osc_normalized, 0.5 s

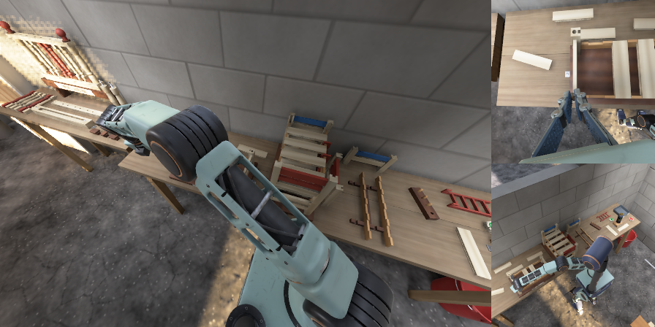R 304 655 161, 34 10 -93, 28 -96 0, 9. Base. Camera -10 161 714, 57 21 -80, 35 -94 0

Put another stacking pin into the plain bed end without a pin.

[0.000, 0.000, 0.000, 0.000, 0.000, 0.000, 0.69, 0.000, 0.000, 0.000]
